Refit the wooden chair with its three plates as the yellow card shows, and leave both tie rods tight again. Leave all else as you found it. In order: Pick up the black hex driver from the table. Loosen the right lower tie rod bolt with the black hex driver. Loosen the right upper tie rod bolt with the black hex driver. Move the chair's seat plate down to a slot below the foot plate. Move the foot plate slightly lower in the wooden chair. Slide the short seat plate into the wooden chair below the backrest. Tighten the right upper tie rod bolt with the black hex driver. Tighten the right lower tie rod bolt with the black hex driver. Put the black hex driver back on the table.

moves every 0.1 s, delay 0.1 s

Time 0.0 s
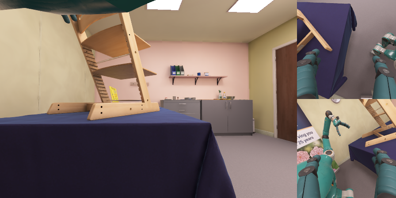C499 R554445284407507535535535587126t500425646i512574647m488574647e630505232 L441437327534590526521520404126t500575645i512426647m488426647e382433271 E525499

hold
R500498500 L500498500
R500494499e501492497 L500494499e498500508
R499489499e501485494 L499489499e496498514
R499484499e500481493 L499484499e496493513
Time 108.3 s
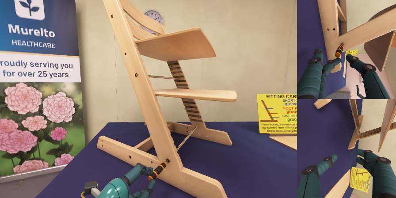C507 R605536312482550585489413549046t500468645i512531647m488532646e639481196 L499558322557508582513401500036t500507648i512431651m488476650e433561208 E505507

L501509495518500523500t500499499i500490495m500478500
L503509497520500526500t500499498m500484498
L504508497520501527500t500499497i500493496m500492496
L504507497519501527500i500499498m500498497
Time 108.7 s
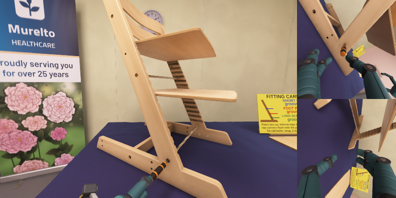C507 R605536312482550585489413549046t500468645i512531647m488532646e639481196 L499562320554505584547415474050t500506647i512424647m488453650e430561206 E505507

L504506497519500528500t500500498i500502500m500500498
L504506498519500528500i500504501m500500499
L503506498519501527500i500506501
L502506498519501527500i500506501
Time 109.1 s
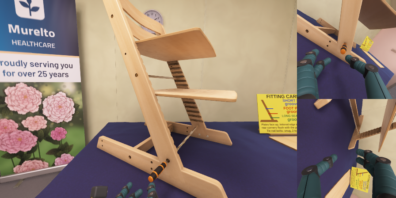C507 R605536312482550585489413549046t500468645i512531647m488532646e639481196 L501564319553503585576453455049t500506644i512425647m488453647e431561205 E505507

L501507499519500528500i500506501
L501507499519500528500i500507500
L500507500519501527500i500507500
L500507500519501527500i500507500
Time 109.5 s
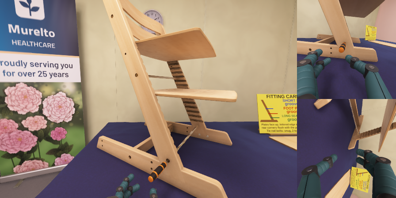C507 R605536312482550585489413549046t500468645i512531647m488532646e639481196 L501567319552500585585502448045t500506644i512434648m488453647e432561205 E505507

L499507501519500528500i500508500
L498506501519500528500i500509500
L497505502519501527500i500508499
L497506502519501527500i500507499
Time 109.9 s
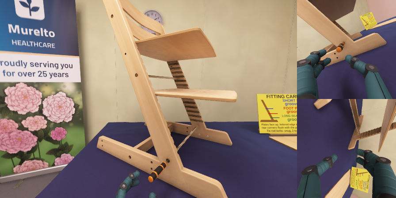C507 R605536312482550585489413549046t500468645i512531647m488532646e639481196 L500570319553497585574551456040t500506644i512444648m488453647e432561205 E505507

L496505503519500527500
L496504503519500527500
L495504503519500528500e504500500
L495503503519501528500e504500500
